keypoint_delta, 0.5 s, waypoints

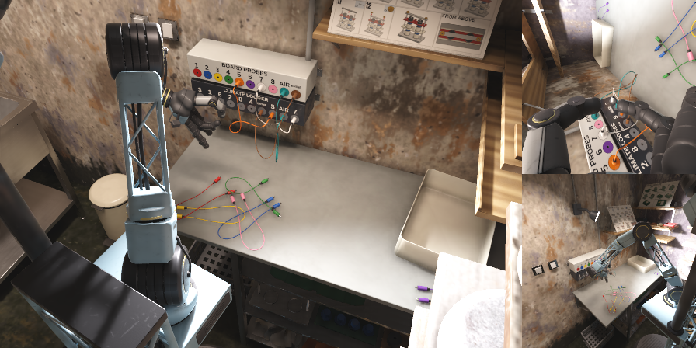R -144 882 1111, 90 42 -7, -40 89 20, 24, tips 0 -24 158, 30 125 157, 0 23 160, -30 125 156. Base. Camera 1239, -1 72 70, 100 2 0

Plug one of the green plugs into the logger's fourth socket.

R602539444415573389412562431t500499499i500499501m500500500r500500500 B501500500
